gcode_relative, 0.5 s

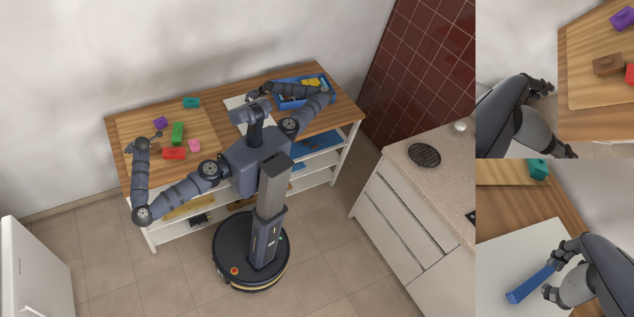R 503 -349 106, 0 -3 -100, 96 27 -1, 27, tips 15 26 124, 24 68 125, 6 68 125, -10 40 66, -21 39 60. L 418 414 242, 0 0 -100, -99 -15 0, 96, tips 15 12 123, 21 -106 124, 4 -106 125, -13 -107 122, -28 -104 102. Base. Camera -690 633 1572, 49 -36 -79, -58 -81 1

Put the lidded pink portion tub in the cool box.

T1 G91 G1 X-6.7 Y149.8 Z-0.3 A0.6 B0.3 C19.0 S27.1
